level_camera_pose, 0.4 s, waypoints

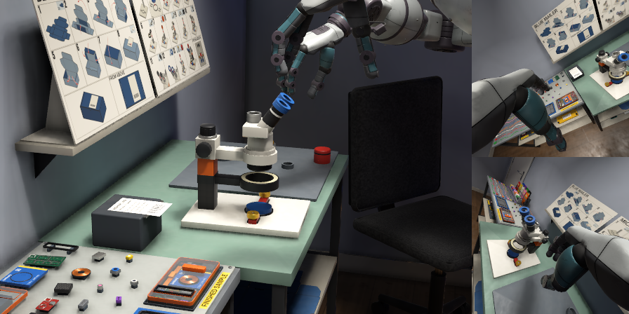R 161 398 1845, -25 97 -6, -84 -25 -48, 48, tips 21 24 153, 34 92 155, 9 93 155. L 152 235 1269, 0 100 0, 98 0 -22, 119, tips 22 14 152, 30 -130 154, 6 -130 154. Base. Camera 662, 0 30 96, 100 -1 0
R540599711475597494416475452048t500500500i500500500m500500500 L538559567500600500598500478119t500500500i500500500m500500500 B500500500

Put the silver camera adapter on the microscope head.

R532618745492599493440490421048i500501500
